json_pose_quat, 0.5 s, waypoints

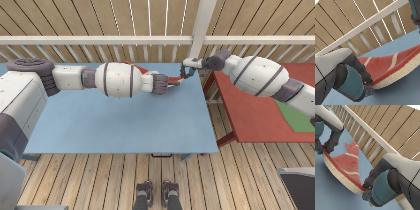R 722 -177 936, 14 14 -98, 71 68 20, 0, tips 19 45 153, 30 64 155, 5 64 155. L 653 20 907, 19 6 -98, -94 -29 -20, 0, tips 21 -44 154, 31 -64 155, 6 -61 155. Base. Head 0 58. Camera 134 0 1504, 53 0 -85, 0 -100 0
{"right": {"position": [0.722, -0.177, 0.936], "rotation": [0.037, 0.391, 0.915, 0.091], "gripper": 0.000, "thumb": [0.019, 0.045, 0.153], "index": [0.030, 0.064, 0.155], "middle": [0.005, 0.064, 0.155]}, "left": {"position": [0.653, 0.020, 0.907], "rotation": [0.080, -0.801, 0.590, -0.059], "gripper": 0.000, "thumb": [0.021, -0.044, 0.154], "index": [0.031, -0.064, 0.155], "middle": [0.006, -0.061, 0.155]}, "base": [0.000, 0.000, 0.000], "head": [0.001, 1.012]}

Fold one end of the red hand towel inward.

{"right": {"position": [0.739, -0.161, 1.014], "rotation": [0.079, 0.457, 0.875, 0.141], "thumb": [0.026, 0.082, 0.136], "index": [0.029, 0.038, 0.143], "middle": [0.007, 0.051, 0.148]}, "left": {"position": [0.684, 0.049, 1.002], "rotation": [0.115, -0.752, 0.640, -0.107], "thumb": [0.026, -0.082, 0.137], "index": [0.028, -0.040, 0.143], "middle": [0.007, -0.049, 0.148]}, "head": [0.002, 1.012]}
